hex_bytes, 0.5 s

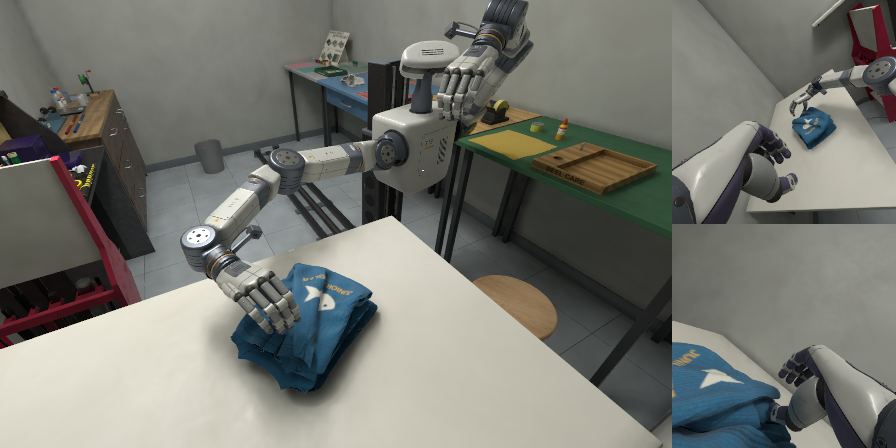R -109 456 359, 55 70 -46, 53 -71 -46, 38, tips 15 21 124, 21 74 125, 4 73 125, -12 74 122, -28 76 109. L 234 219 696, -17 97 -19, 68 25 69, 22, tips 15 -28 124, 21 -66 125, 4 -65 125, -13 -67 121, -28 -68 109. Base. Camera 1362, -3 58 81, 100 5 0

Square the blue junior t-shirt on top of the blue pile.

80587E9098008008009AB800800800800800800800800800800800800800800800800800800800800800C2F800800800800800800800800800800800800800800800800800800
